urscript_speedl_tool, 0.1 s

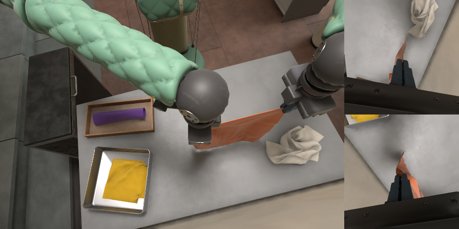R 19 493 139, 0 100 0, 3 0 100, 3. L 258 493 194, 1 100 0, 22 0 -97, 2. Base. Camera 830, -9 93 35, 99 10 0

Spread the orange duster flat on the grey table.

speedl(in_tool([0.000, 0.000, 0.000, 0.00, 0.00, 0.00]), a=5) # right
rq_move(242) # right
speedl(in_tool([0.000, 0.000, 0.000, 0.00, 0.00, 0.00]), a=5) # left
rq_move(255) # left
set_base([0.000, 0.000, 0.00])
